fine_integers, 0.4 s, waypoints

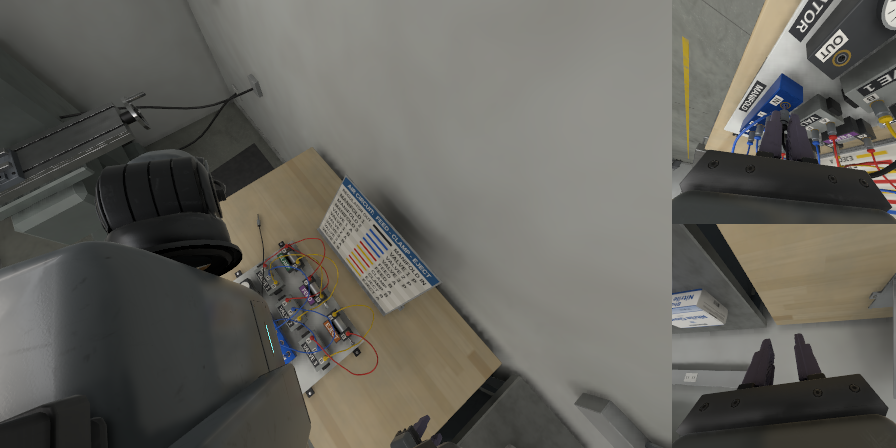R 299 -276 216, 68 1 -73, -18 97 -16, 31. L -54 144 88, 31 -35 -88, 76 65 0, 12. Base. Head 68 69. Camera 181 52 964, 14 34 -93, 93 -37 0
29919,-27636,21576,-2907,23744,-1039,3058,-5352,14376,8762,11165,24408,-2718,1247,0,0,0,11864,12007

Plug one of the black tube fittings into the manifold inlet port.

29918,-27639,21573,-2908,23744,-1039,3058,-5329,14402,6182,11155,24392,-2715,31,6,13,-1,11851,12006
